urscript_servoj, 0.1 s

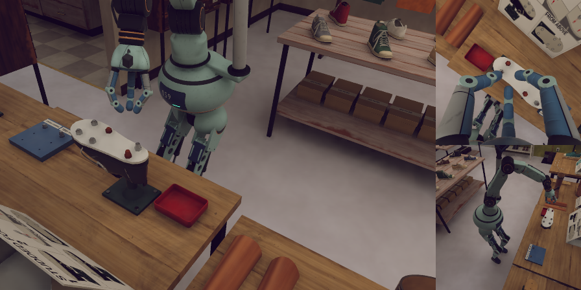R joints -30 15 99 -3 36 105, 491 285 1090, 33 22 -92, 30 -95 -11, 26, tips 0 -21 147, 19 11 147, -18 11 146. Torso joints 283. Base. Camera 946 901 1561, -64 -47 -61, -63 77 6
servoj([-0.5211, 0.2635, 1.7277, -0.0608, 0.6316, 1.8283])
rq_move(207)
set_thumb([0.000, -0.021, 0.147])
set_index([0.019, 0.011, 0.147])
set_middle([-0.018, 0.011, 0.146])
set_torso([0.283])
set_base([0.000, 0.000, 0.0000])

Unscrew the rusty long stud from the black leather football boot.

servoj([-0.5209, 0.4695, 1.4007, -0.0566, 0.9703, 1.9871])
set_thumb([0.000, -0.021, 0.146])
set_index([0.019, 0.011, 0.146])
set_base([0.000, 0.000, -0.0001])
